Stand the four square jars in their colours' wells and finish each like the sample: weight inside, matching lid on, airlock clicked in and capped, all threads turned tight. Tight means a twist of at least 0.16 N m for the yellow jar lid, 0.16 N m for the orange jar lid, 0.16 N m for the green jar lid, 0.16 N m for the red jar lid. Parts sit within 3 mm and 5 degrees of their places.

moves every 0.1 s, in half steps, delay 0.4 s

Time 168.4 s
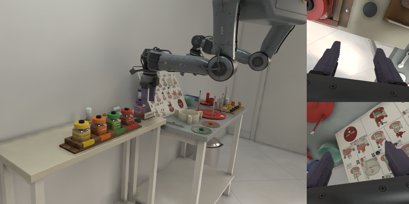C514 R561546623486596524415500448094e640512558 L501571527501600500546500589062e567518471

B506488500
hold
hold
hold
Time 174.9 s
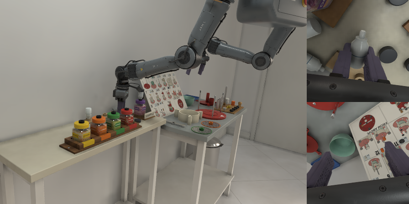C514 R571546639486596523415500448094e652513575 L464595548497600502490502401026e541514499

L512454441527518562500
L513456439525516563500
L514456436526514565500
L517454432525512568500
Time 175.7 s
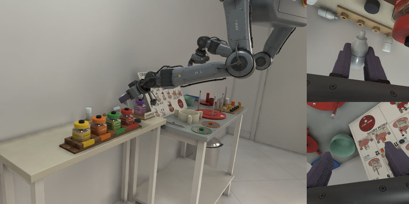C514 R571546638486596523415500448094e652513575 L468570528430552549451516414026e582513462

L504510480506500522500
hold
L499502498
hold
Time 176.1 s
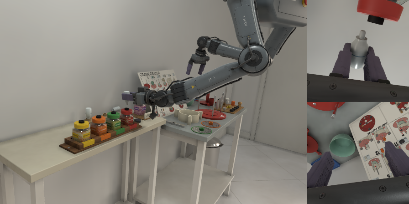C514 R571546638486596523415500448094e652513575 L472563514419509558442503418026e588509455

hold
hold
L500504500
L502508499
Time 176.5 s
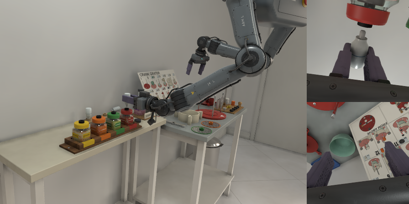C514 R571546638486596524415500448094e652513576 L473564512418500558442500418026e586510456

L502510499
L500512500
L500512500
L500510500
L500512500
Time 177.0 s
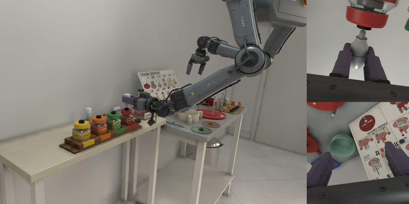C514 R571546638486596524415500448094e652513576 L473565512418500558442500418026e586510456

L500512500
L500510500
L500516500
L500518500
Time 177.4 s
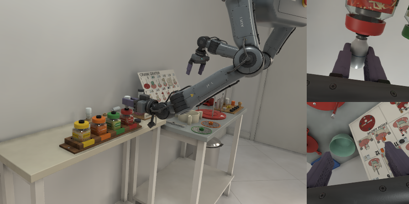C514 R571546638486596524415500448094e652513576 L473567511418500558442500418026e585511456

L500512500
L500508500
L500506500
hold
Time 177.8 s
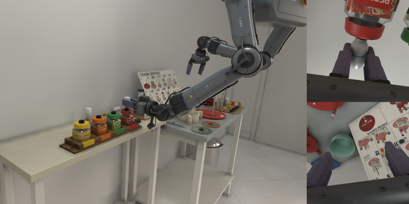C514 R571546638486596523415500448094e652512575 L473568511418499558442500418026e583511457

hold
L500500500500500500500
hold
hold
hold
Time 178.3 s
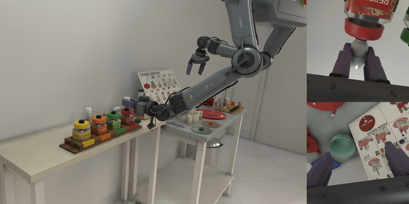C514 R571546638486596523415500448094e652513575 L473568512418499558442500418026e584511457

L500500500500500500518
hold
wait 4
L504500498
L520504486499500498500
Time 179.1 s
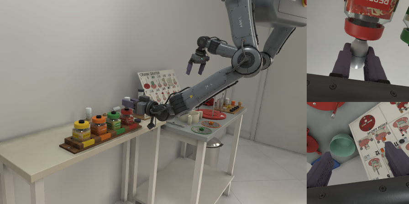C514 R571546638486596524415500448094e652513575 L473568511418499558442500418027e584511457

L533496476496502495500
L526462481488506488500
L511428495479510479500
L500412509475512474500
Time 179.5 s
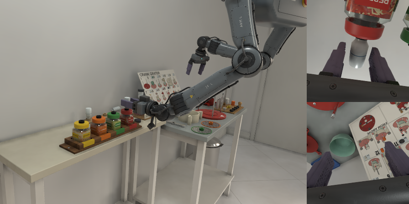C514 R571546638486596524415500448094e652513575 L473568511418499558442500418044e584511457

L496416524474514472500
L488440554473514471500
L479464578473514471500
L475488593476516472500
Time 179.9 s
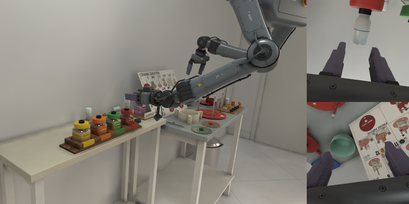C514 R571546638486596523415500448094e652513575 L478558508423516561438498422044e592505448

L474508596474516472500
L473520594473516471500
L476530591473516471500
L479540587474516472500
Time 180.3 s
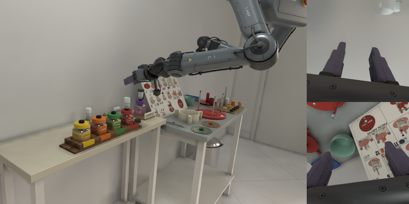C514 R571546638486596524415500448094e652513575 L475546522436545563429497430044e586501439

L484552585476516472500
L490562578475518470500
L495572569475518470500
L499580560475518470500
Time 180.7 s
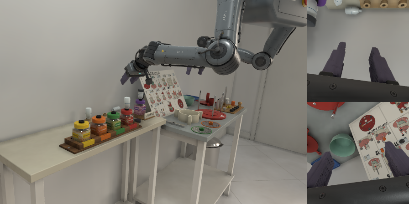C514 R571546638486596524415500448094e652513576 L469552543456569558421501439044e558508446

L504584551476518472500
L509584542478516473500
L511578533482514475500
L510564522487510482500
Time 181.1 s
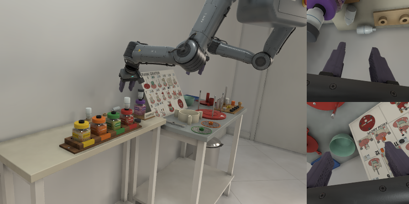C514 R571546638486596524415500448094e652513576 L467567559481586547414509449044e534510466

L506546513490506489500
L504526505
hold
hold
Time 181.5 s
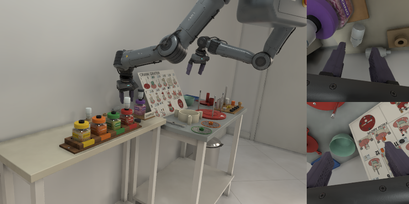C514 R571546638486596524415500448094e652513576 L469584568503594535411519458044e520505489

hold
hold
L503520505
L505540511
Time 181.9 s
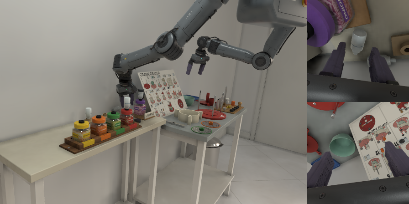C514 R571546638486596524415500448094e652513576 L469589569507595532411520459044e517502496

L505540515
L501530513500500500500
L500516504
hold
hold
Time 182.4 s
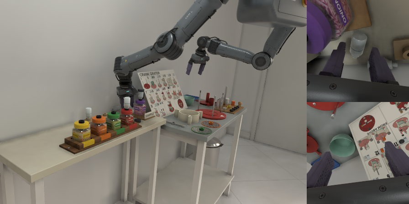C514 R571546638486596523415500448094e652513575 L470592570507595532411520459044e517502498

hold
L500500500500500500460
L500500500500500500460
L500500500500500500460
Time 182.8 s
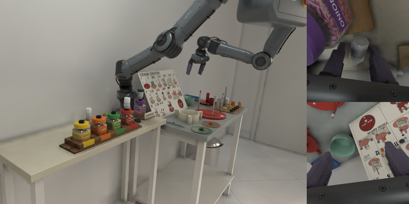C514 R571546638486596524415500448094e652513576 L470598572507595532411521459044e516501502

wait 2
L500500500500500500471
L500498500
L500486500
L499468498501504502500
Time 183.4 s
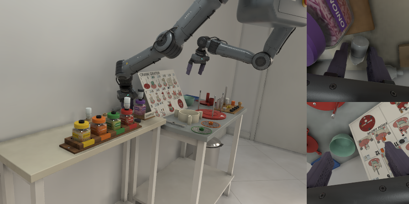C514 R571546638486596524415500448094e652513575 L470598572507595532411521459029e516501502

L494444492508524516500
L492424484518548534500e513520410
L493420461521562545500
L493422442518570553500
